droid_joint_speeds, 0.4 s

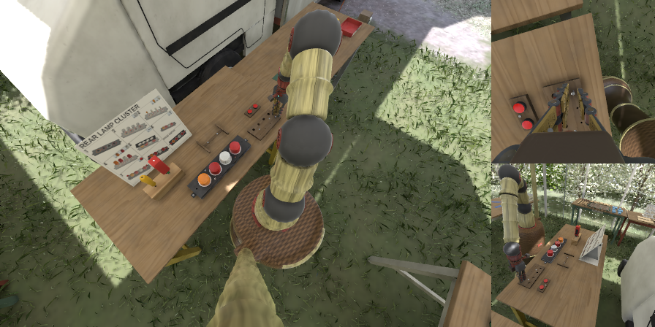R joints 44 25 34 84 0 37 44, 453 -413 60, -1 0 -100, -100 -3 1, 18. Torso joints 270. Base. Camera 23 151 897, 31 -23 -92, -60 -80 0

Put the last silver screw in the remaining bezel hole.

[-0.01, -0.01, 0.00, 0.01, 0.00, 0.00, 0.01, 0.87, 0.000, 0.000, 0.000, 0.000]
